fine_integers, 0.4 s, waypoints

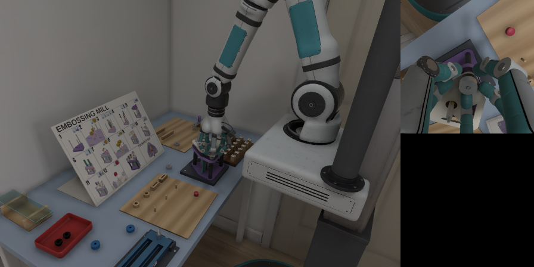R 371 -4 141, -1 0 -100, 98 18 -1, 34, tips 0 -25 146, 24 -7 146, 15 21 146, -15 19 146, -22 -16 147. Base. Camera -65 792 686, 47 -75 -46, -83 -55 5
37101,-408,14076,-20049,-24045,82,3399,0,-2502,14610,2398,-737,14621,1466,2058,14618,-1547,1927,14643,-2236,-1596,14693,0,0,0

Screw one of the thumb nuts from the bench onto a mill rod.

37442,-436,13985,-8195,-30282,68,3465,0,-2512,14610,2391,-776,14620,1532,2030,14632,-1487,2254,14662,-2386,-849,14665,0,0,0
